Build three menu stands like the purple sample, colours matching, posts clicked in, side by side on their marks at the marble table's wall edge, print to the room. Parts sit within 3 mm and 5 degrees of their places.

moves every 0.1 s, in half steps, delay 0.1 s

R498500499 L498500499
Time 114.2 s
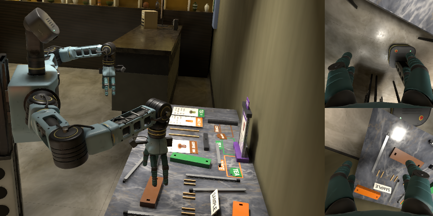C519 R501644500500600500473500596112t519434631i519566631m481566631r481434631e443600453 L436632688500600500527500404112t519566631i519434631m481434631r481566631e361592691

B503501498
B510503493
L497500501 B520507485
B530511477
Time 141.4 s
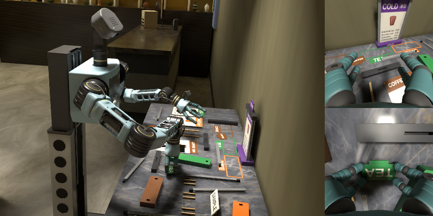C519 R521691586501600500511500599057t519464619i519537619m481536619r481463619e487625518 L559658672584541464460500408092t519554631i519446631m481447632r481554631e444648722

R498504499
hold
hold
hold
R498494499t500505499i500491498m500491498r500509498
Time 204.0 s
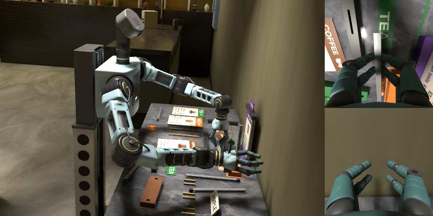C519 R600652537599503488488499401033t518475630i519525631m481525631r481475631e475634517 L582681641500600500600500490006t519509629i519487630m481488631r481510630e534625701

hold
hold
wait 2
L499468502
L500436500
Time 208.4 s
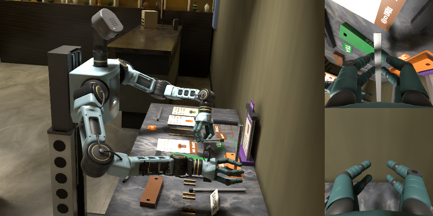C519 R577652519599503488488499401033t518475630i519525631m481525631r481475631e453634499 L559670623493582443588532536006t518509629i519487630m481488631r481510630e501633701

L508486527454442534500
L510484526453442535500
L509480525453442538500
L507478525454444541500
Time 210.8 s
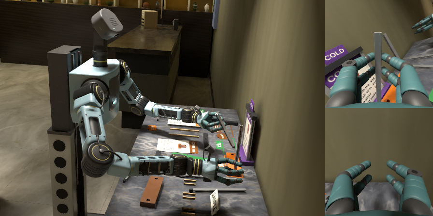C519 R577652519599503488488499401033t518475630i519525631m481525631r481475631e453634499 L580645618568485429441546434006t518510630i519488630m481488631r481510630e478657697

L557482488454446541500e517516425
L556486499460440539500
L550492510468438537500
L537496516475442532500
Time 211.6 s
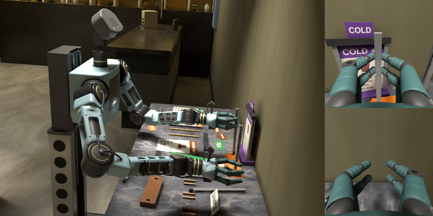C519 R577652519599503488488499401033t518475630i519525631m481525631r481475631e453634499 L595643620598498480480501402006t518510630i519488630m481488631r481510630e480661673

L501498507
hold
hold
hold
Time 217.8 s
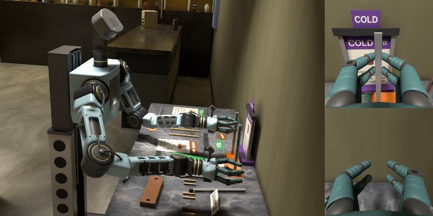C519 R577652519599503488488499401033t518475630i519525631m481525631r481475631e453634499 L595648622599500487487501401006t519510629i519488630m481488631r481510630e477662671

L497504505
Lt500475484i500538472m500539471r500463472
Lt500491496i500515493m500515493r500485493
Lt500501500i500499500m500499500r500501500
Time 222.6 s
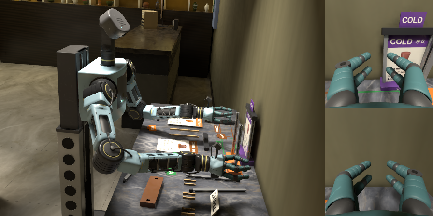C519 R591652530599503488488499401033t518475630i519525631m481525631r481475631e466634510 L601650660599500487487501401034t519525631i519475631m481475631r481525631e480663705

B528530500
B517518500
hold
hold
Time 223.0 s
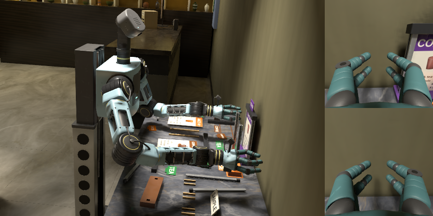C519 R600652539599503488488499401033t518475630i519525631m481525631r481475631e474634518 L610650669599500487487501401034t519525631i519475631m481475631r481525631e489663713

hold
hold
hold
hold
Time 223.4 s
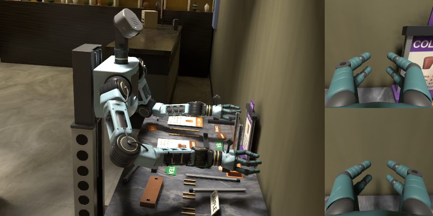C519 R599652537599503488488499401033t518475630i519525631m481525631r481475631e474634517 L609649667599499487487502401034t519525631i519475631m481475631r481525631e489663712

hold
hold
hold
hold
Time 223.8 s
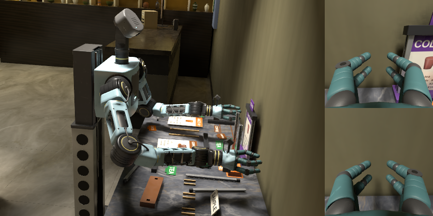C519 R599652538599503488488499401033t518475630i519525631m481525631r481475631e474634517 L609649668599499487487502401034t519525631i519475631m481475631r481525631e489663712

hold
Lt500505502i500495502m500495502r500505502
Lt500517503i500482503m500482503r500518503
Lt500531502i500469502m500468502r500532502
Lt500532499i500465499m500465499r500535499
Lt500525497i500473497m500473497r500527497
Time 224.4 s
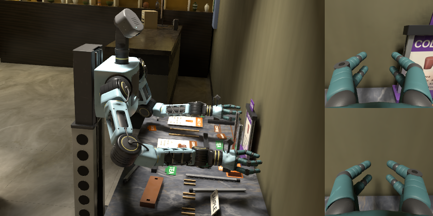C519 R599652538599503488488499401033t518475630i519525631m481525631r481475631e474634517 L609649668599499487487502401077t519548634i519455634m481455635r481545634e489663712

hold
hold
hold
L496508511500510504500t500496500i500504500m500504500r500496500
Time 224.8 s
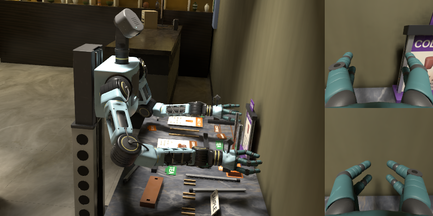C519 R599652538599503488488499401033t518475630i519525631m481525631r481475631e474634517 L609649668599499487487502401112t519566631i519435631m481435632r481565631e489663712

L495522525502520513500t500488500i500512500m500512500r500488500
L495548550507528525500
L494570572511530538500t500490499i500511499m500510499r500489499
L491580582513522551500t500490499i500510499m500509499r500490499
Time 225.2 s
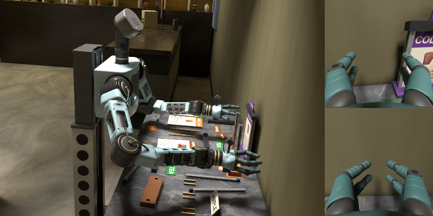C519 R599652538599503488488499401033t518475630i519525631m481525631r481475631e474634517 L609654671597507477477502403094t519555632i519445632m481445632r481555632e490656727

L487576580516512562500t500489498i500511498m500510500r500489498e544364626
L481564567516498569500t500489493i500511493m500511494r500489493e550374590
L474550554516490573500t500494495i500506496m500506497r500494496
L469538538514482577500t500497495i500504495m500505493r500496495
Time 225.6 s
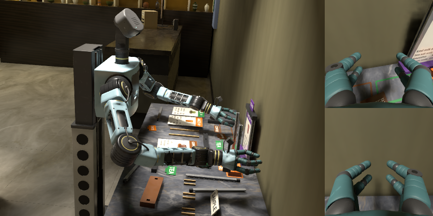C519 R599652538599503488488499401033t518475630i519525631m481525631r481475631e474634518 L607666682589538473470501405068t519541627i519457628m481456629r481543628e497637743

L466528524513480579500t500496499i500508499m500508499r500492499
L468520512513478579500t500500498i500501497m500502496r500499497
L470514504510478579500i500500498r500500498
L473508499509478578500
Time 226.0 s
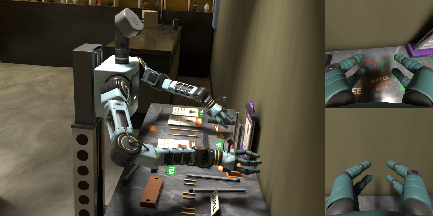C519 R599652538599503488488499401033t518475630i519525631m481525631r481475631e474634518 L602672687568572486482498402061t519539624i519462625m481462625r481538625e506631741

L477506496507478577500
L481506494507478577500
L485506494505478576500
L490506494504482566500
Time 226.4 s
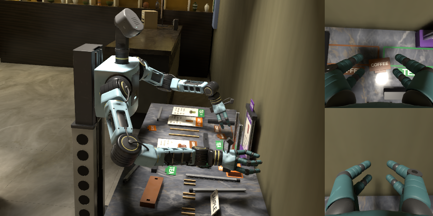C519 R599652538599503488488499401033t518475630i519525631m481525631r481475631e474634518 L598674688535594496495498400064t519540623i519460624m481460624r481540624e517630731

L491504495503486557500
L493502496503490540500
L494500499502492529500
L496500500
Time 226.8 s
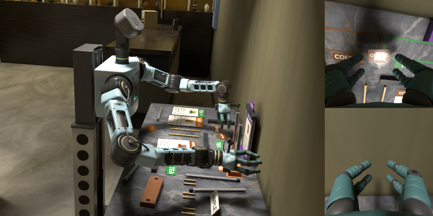C519 R599652538599503488488499401033t518475630i519525631m481525631r481475631e474634517 L597675687505600499503499400064t519540623i519460624m481460624r481540624e525628721

hold
L499500502501500503500
L499500502
hold
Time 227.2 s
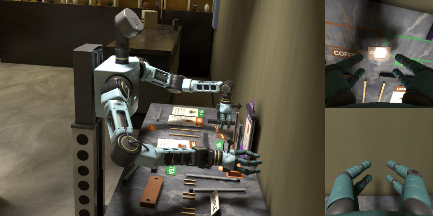C519 R599652538599503488488499401033t518475630i519525631m481525631r481475631e474634517 L596675687500600500505500400064t519540623i519460624m481460624r481540624e527627719

hold
hold
L498526499
L499552497
L499576497
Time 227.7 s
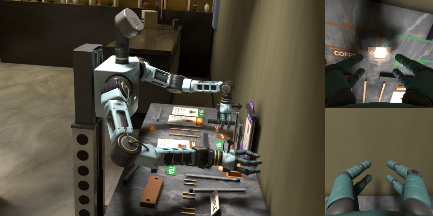C519 R599652538599503488488499401033t518475630i519525631m481525631r481475631e474634517 L597677687500600500504500400064t519540623i519460624m481460624r481540624e526628718

L499580497e497520485
L500564500
L497544501500500500500
L497526501
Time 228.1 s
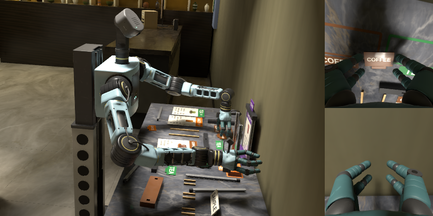C519 R599652538599503488488499401033t518475630i519525631m481525631r481475631e474634517 L597688687500600500504500400064t519540623i519460624m481460624r481540624e526631716

L497520501t500495495i500506493m500507493r500494493
L498516499t500493493
L497512501t500493493i500506493m500506493r500494493
L497508501t500498498i500499500m500499500r500499500
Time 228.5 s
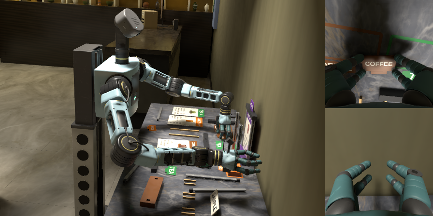C519 R599652538599503488488499401033t518475630i519525631m481525631r481475631e474634517 L597692687500600500504500400057t519537619i519463619m481463619r481537619e526632716

Lt500498501i500505500m500505500r500495500
Lt500495500i500510499m500510499r500491499
Lt500493500i500513498m500513498r500488498
hold
L499502502
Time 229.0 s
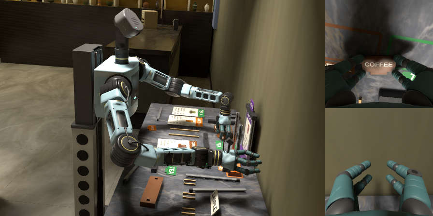C519 R599652538599503488488499401033t518475630i519525631m481525631r481475631e474634518 L597692687500600500504500400057t519536619i519463619m481463619r481536619e526632716

L499494502m500512498
L499482502
L499470502
L497458501
L497454501
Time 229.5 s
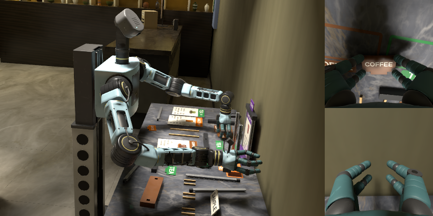C519 R599652538599503488488499401033t518475630i519525631m481525631r481475631e474634517 L597688687500600500504500400057t519536619i519463619m481464619r481537619e526631716

L497460501
L497474501
hold
hold
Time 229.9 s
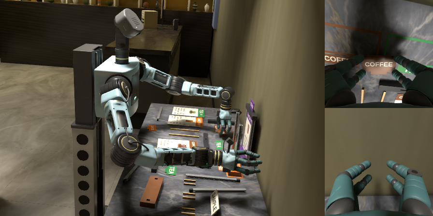C519 R599652538599503488488499401033t518475630i519525631m481525631r481475631e474634517 L597684687500600500504500400057t519536619i519463619m481464619r481537619e526629717

hold
hold
L487494515499508497500
L473490535501516494500
L450492561500522491500
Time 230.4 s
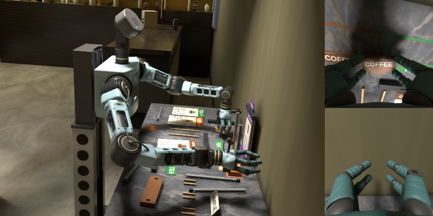C519 R599652538599503488488499401033t518475630i519525631m481525631r481475631e474634517 L596683688500600500503500400057t519536619i519463619m481464619r481537619e525630720

L433496579502522492500
L429500577500520496500e436494590
L436500565499514502500
L449502545499508506500
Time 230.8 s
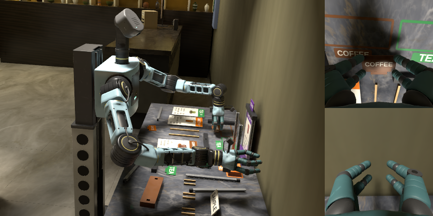C519 R599652538599503488488499401033t518475630i519525631m481525631r481475631e474634517 L587682699505600500491501400057t519536619i519463619m481464619r481537619e515630734

L464502528500504509500
L478502515500502509500
L486502508
hold
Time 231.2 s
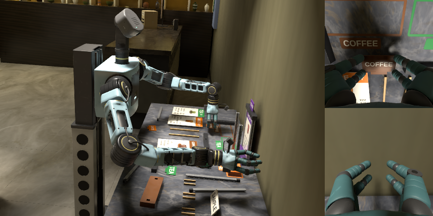C519 R599652538599503488488499401033t518475630i519525631m481525631r481475631e474634517 L582683703501600500489500401057t519536619i519463619m481464619r481537619e512629737

hold
L497498501
hold
hold
hold
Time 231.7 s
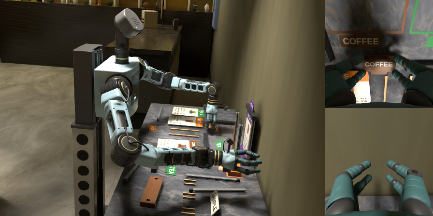C519 R599652538599503488488499401033t518475630i519525631m481525631r481475631e474634517 L581683704500600500489500401057t519536619i519463619m481464619r481537619e512629738

hold
L498498499
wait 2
L498510499
L497524498
L497534498
L496538500
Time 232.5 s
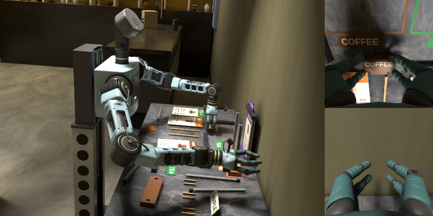C519 R599652538599503488488499401033t518475630i519525631m481525631r481475631e474634517 L581686703500600500489500401057t519536619i519463619m481464619r481537619e512630737

L497530501
L497522501
L497514501
L498510499
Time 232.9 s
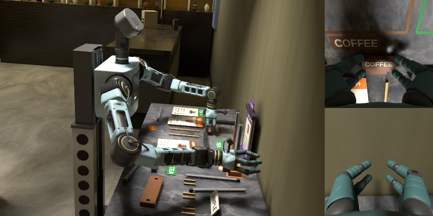C519 R599652538599503488488499401033t518475630i519525631m481525631r481475631e474634517 L581690703500600500489500401057t519536619i519463619m481464619r481537619e512631736

hold
L500504500
hold
L497500501
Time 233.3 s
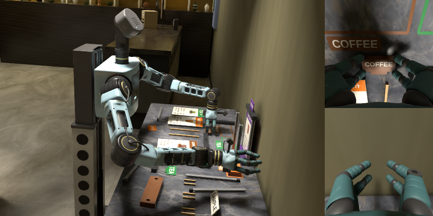C519 R599652538599503488488499401033t518475630i519525631m481525631r481475631e474634517 L581691703500600500489500401057t519536619i519463619m481464619r481537619e512632736

hold
L497498501
Lt500495499i500510498m500509499r500491499
L499496502t500498500i500503500m500503500r500497500
L499492502t500501502i500499502m500498502r500502502
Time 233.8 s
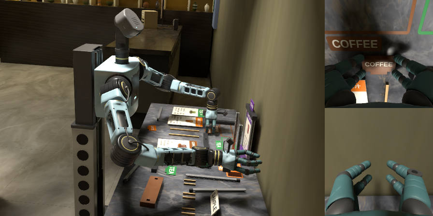C519 R599652538599503488488499401033t518475630i519525631m481525631r481475631e474634517 L581691703500600500489500401057t519536619i519463619m481464620r481537620e512631736

L499486502t500503504i500497504m500497504r500503504
L499478502t500503504i500497504
L500466500
L500458500m500499501
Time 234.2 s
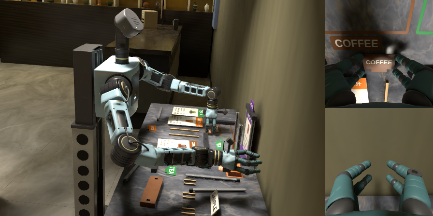C519 R599652538599503488488499401033t518475630i519525631m481525631r481475631e474634517 L581688704500600500489500401063t519539624i519461623m481461623r481540623e512631737

L498464499
hold
hold
hold
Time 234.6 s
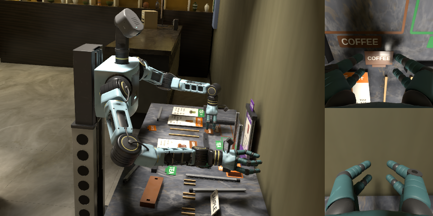C519 R599652538599503488488499401033t518475630i519525631m481525631r481475631e474634517 L581684703500600500489500401063t519540624i519460624m481460623r481540623e512629737

hold
L498466499
L500436500
L500412500
L499414502
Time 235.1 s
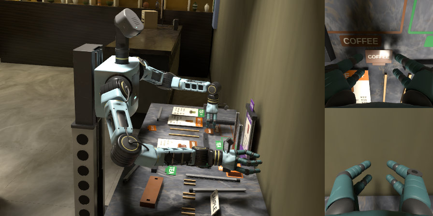C519 R599652538599503488488499401033t518475630i519525631m481525631r481475631e474634517 L581679703500600500489500401063t519540624i519460624m481460623r481540623e513628738

L497436501
hold
hold
hold
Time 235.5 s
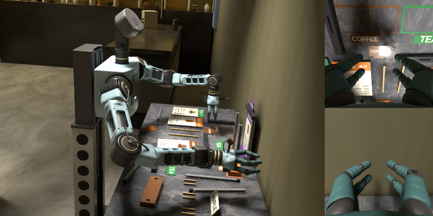C519 R599652538599503488488499401033t518475630i519525631m481525631r481475631e474634517 L581669703500600500489500401063t519540624i519460624m481460623r481540623e514625738

hold
hold
B500496500
B500483500
B500468500
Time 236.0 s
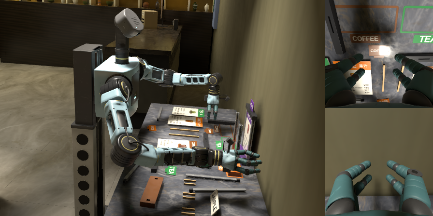C519 R599652537599503488488499401033t518475630i519525631m481525631r481475631e474634515 L581669703500600500489500401063t519540624i519460624m481460623r481540623e513625736

B499457500
B499456500
B500465500
B500482500
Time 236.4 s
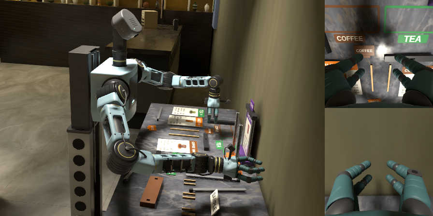C519 R597653519599503488488499401033t518475630i519525631m481525631r481475631e472634498 L579668685500600500489500401063t519540624i519460624m481460623r481540623e512625719

hold
hold
hold
hold
